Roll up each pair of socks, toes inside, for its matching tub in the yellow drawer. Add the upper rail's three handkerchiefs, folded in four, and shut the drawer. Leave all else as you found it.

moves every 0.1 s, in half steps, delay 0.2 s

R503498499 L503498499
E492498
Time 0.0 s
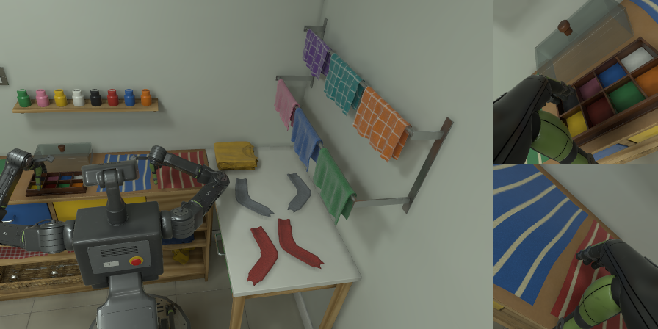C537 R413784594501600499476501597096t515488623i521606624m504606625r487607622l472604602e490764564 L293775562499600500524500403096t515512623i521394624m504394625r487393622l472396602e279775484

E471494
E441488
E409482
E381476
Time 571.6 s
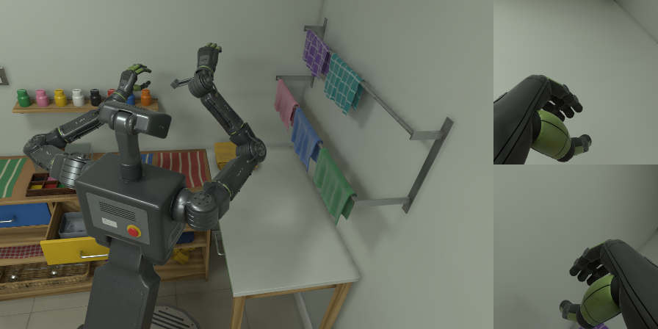C537 R476628584527542587484413547037t515521624i521573625m504573625r487573622l472575609e519682516 L410659606556510582501599488034t515477625i521429626m504429625r487428622l472427609e321712533

R512436439512514517500e498436480 L536412469515508495500t500501500l500499500
R510444440514512517500e496448482 L532416469513508496500
R507452443513512515500 L530424469511508496500
R506462454510510511500 L523440474510506497500
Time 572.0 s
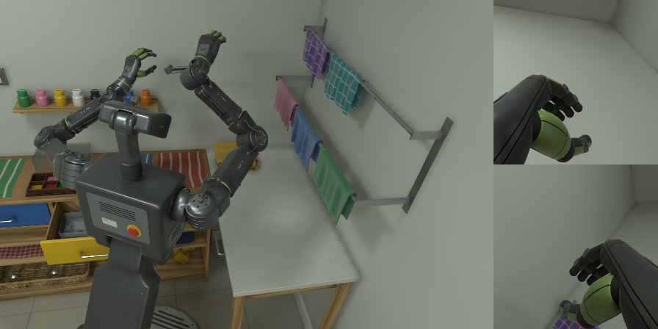C537 R479612572533538586501408540037t515521624i521573625m504573625r487573622l472575609e519668513 L417640601562499578504600499035t515478625i521428626m504428625r487428622l472426609e329707541

R503474465507506508500e497476490 L517456480508504498500
R504486480504502505500e503484491 L511474488
L506488494
R503498495
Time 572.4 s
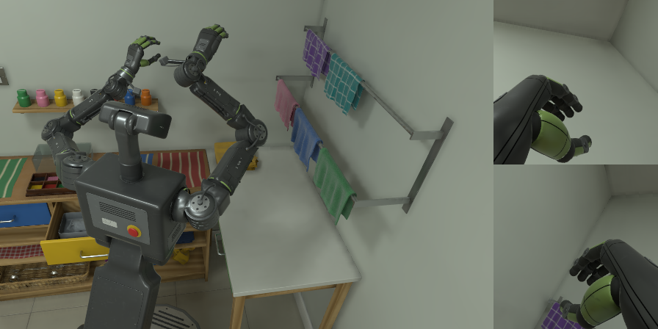C537 R480604562536534587512406532037t515521624i521573625m504573625r487573622l472575609e517661511 L422627596566492575506600505035t515478625i521428626m504428625r487428622l472425609e334701546

hold
hold
hold
L502496493
R504498494 L504496492
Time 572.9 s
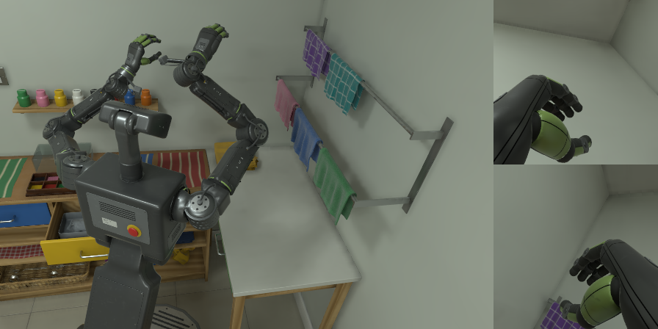C537 R480604561535534587513406532037t515521624i521573625m504573625r487573622l472575609e518660510 L423626596566492575506600506035t515478625i521428626m504428625r487428622l472425609e334701547

hold
R504498494 L503496495
hold
hold
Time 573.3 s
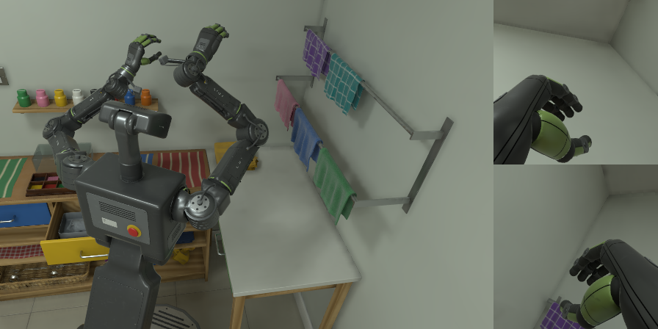C537 R481604561535534587513406532037t515521624i521573625m504573625r487573622l472575609e518660510 L423625595566492575506600506035t515478625i521428626m504428625r487428622l472425609e334701547

hold
B503500494
B507501483
B511502471
B515503461
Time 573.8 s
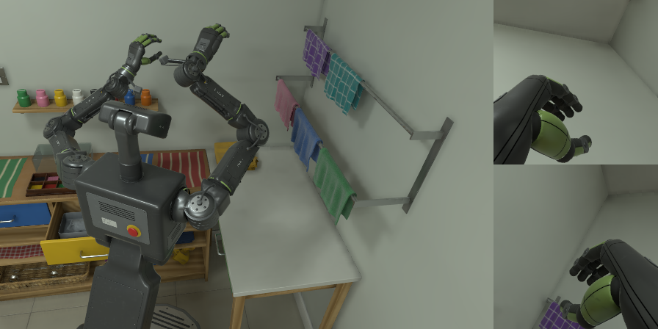C537 R482603560537534587513406531037t515521624i521573625m504573625r487573622l472575609e518660510 L425625595567491574506600506035t515478625i521428626m504428625r487428622l472425609e335700548

B519503451
B522503442
B525503435
B527504429
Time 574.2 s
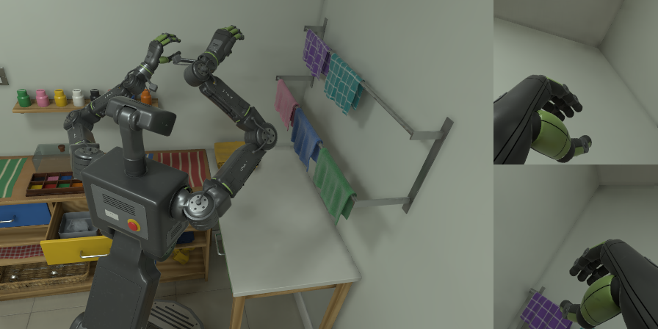C537 R496604560547534581517406530037t515521624i521573625m504573625r487573622l472575609e525660505 L444625602576492565507600505035t515478625i521428626m504428625r487428622l472425609e347701564

B529504425
B530504423
B530503422
B529503423
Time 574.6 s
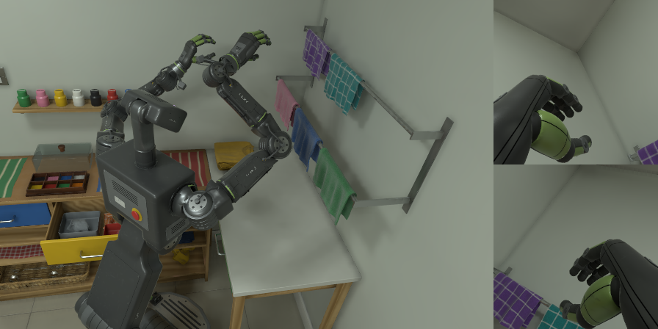C537 R521604554564534569523406525037t515521624i521573625m504573625r487573622l472575609e536660495 L479625607588492547508600503035t515478625i521428626m504428625r487428622l472425609e375700590

B528503426
B527504430
B525504436
B522503443
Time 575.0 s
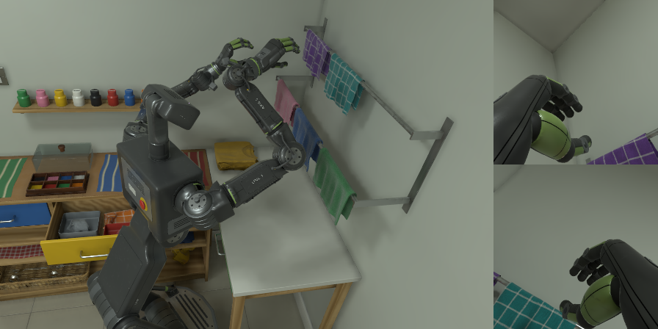C537 R544604543578534552528406519037t515521624i521573625m504573625r487573622l472575609e546660481 L516625603596492525508600501035t515478625i521428626m504428625r487428622l472425609e411700611

B518502452
B514502462
B510502473
B506501484
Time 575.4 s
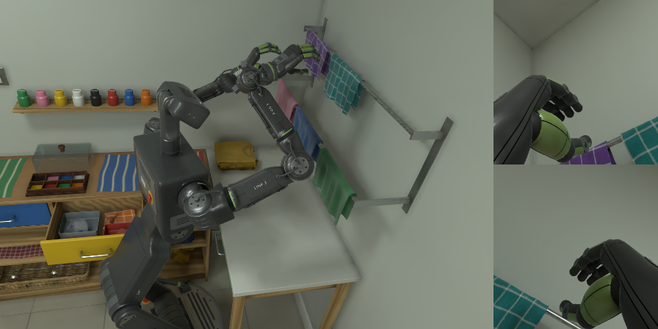C537 R559604532586534539531406514037t515521624i521573625m504573625r487573622l472575609e551660469 L541626596599492509508600500035t515478625i521428626m504428625r487428622l472425609e440700621

hold
hold
hold
hold
